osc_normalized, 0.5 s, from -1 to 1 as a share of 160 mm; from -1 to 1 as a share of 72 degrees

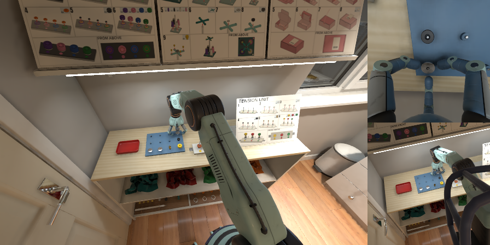R 624 -45 18, -4 -2 -100, 73 68 -4, 37, tips 0 -27 133, 23 13 133, -23 13 132. Base. Head -25 42. Camera 48 175 666, 67 -31 -67, -42 -91 0

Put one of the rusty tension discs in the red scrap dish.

[-0.106, -0.048, 0.371, 0.003, -0.009, 0.000, 0.48, 0.000, 0.000, 0.000, 0.000, 0.000, 0.000, 0.000, 0.000, 0.000, 0.000, 0.000, 0.000, 0.000, 0.000]
